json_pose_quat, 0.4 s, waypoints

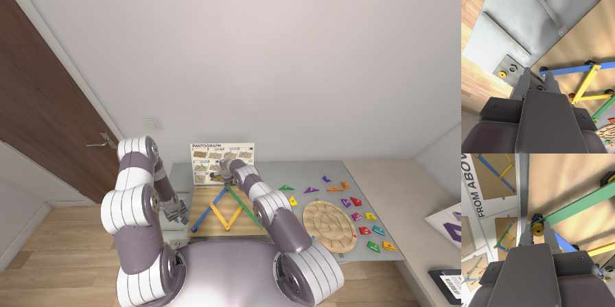R 554 14 58, 1 0 -100, -96 -29 -1, 24. L 321 256 129, 1 0 -100, 56 -83 0, 32. Base. Camera 23 0 953, 67 -1 -74, -2 -100 0
{"right": {"position": [0.554, 0.014, 0.058], "rotation": [0.002, -0.803, 0.596, -0.002], "gripper": 0.024}, "left": {"position": [0.321, 0.256, 0.129], "rotation": [0.000, 0.956, 0.293, 0.003], "gripper": 0.032}, "base": [0.000, 0.000, 0.000]}

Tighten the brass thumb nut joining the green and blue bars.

{"right": {"position": [0.554, 0.015, 0.058], "rotation": [0.002, -0.430, 0.903, 0.002], "gripper": 0.019}, "left": {"position": [0.320, 0.256, 0.129]}}
